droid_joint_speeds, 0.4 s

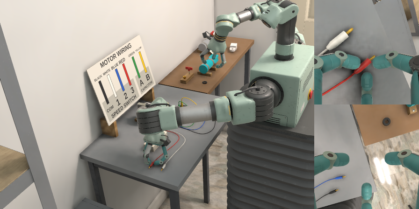R joints 117 64 -112 125 -128 96 -12, 465 -338 190, 33 -10 -94, -70 -69 -17, 60, tips 0 -37 139, 33 19 140, -33 19 139. L joints 87 37 -113 106 -147 118 125, 457 302 10, -2 50 -87, -4 87 50, 22, tips 0 19 133, 16 -9 132, -17 -9 132. Torso joints 383. Base. Camera -302 1339 1076, 48 -71 -52, -86 -51 -9

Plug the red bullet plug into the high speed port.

[0.00, 0.00, 0.00, 0.00, 0.00, 0.00, 0.00, 0.58, 0.000, 0.000, 0.000, 0.000, 0.000, 0.000, 0.000, 0.000, 0.000, -0.03, -0.01, -0.02, -0.03, 0.00, -0.05, 0.02, 0.94, 0.000, -0.020, 0.000, -0.016, 0.008, 0.001, 0.016, 0.006, 0.001, 0.000, 0.000, 0.000, 0.000]
